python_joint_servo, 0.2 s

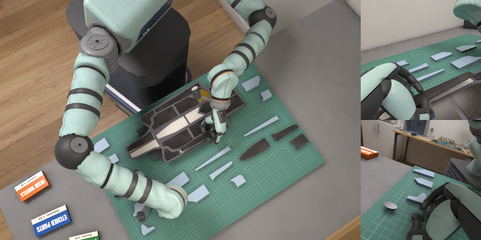R joints 113 85 -116 87 -119 143 -5, 421 -471 18, -24 -44 -87, -91 41 5, 11, tips 14 23 90, 14 56 92, 5 36 62. L joints 91 20 -60 96 65 -72 105, 512 -199 47, -18 -55 -81, -94 34 -2, 7, tips 15 -25 90, 15 -52 92, 6 -37 57. Torso joints 105. Base. Camera 584 -419 1016, -17 21 -96, 78 62 0
right.servo_j([1.968, 1.476, -2.019, 1.526, -2.070, 2.493, -0.083])
right.gripper.move(0.011)
right.move_thumb(0.014, 0.023, 0.090)
right.move_index(0.014, 0.056, 0.092)
right.move_middle(0.005, 0.036, 0.062)
left.servo_j([1.581, 0.357, -1.040, 1.680, 1.136, -1.252, 1.839])
left.gripper.move(0.007)
left.move_thumb(0.015, -0.025, 0.090)
left.move_index(0.015, -0.052, 0.092)
left.move_middle(0.006, -0.037, 0.057)
torso.move(0.105)
base.move(0.000, 0.000, 0.000)

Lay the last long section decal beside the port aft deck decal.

right.servo_j([1.968, 1.476, -2.019, 1.525, -2.070, 2.493, -0.084])
right.gripper.move(0.010)
right.move_middle(0.004, 0.036, 0.062)
left.servo_j([1.593, 0.346, -1.047, 1.671, 1.141, -1.267, 1.843])
left.gripper.move(0.003)
left.move_thumb(0.015, -0.027, 0.089)
left.move_index(0.016, -0.048, 0.090)
left.move_middle(0.005, -0.037, 0.057)
